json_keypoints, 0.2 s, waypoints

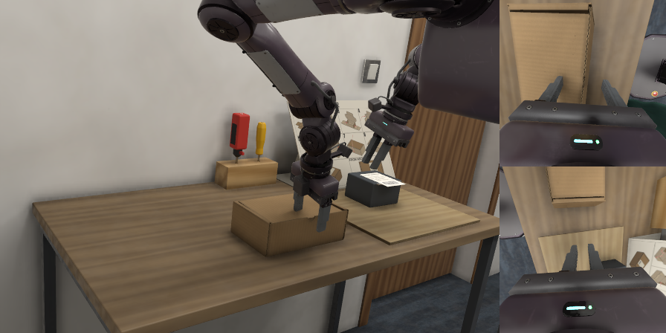R 474 -225 182, 25 17 -95, 97 -1 26, 20. L 432 2 83, 21 -21 -96, -98 0 -21, 75. Base. Camera -344 747 487, 78 -57 -27, -56 -82 10
{"right": {"points": [443.4, -245.9, 295.7, 454.5, -225.0, 176.4, 493.3, -225.3, 186.7]}, "left": {"points": [407.4, 27.3, 197.4, 385.5, 2.4, 72.6, 478.6, 2.1, 92.8]}, "base": [0.0, 0.0, 0.000]}

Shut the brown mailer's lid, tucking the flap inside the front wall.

{"right": {"points": [440.9, -252.8, 293.7, 436.9, -232.9, 168.9, 513.6, -233.3, 192.0]}, "left": {"points": [408.7, 29.1, 203.8, 386.1, 4.3, 79.2, 479.1, 3.9, 98.6]}, "base": [0.0, 0.1, 0.000]}
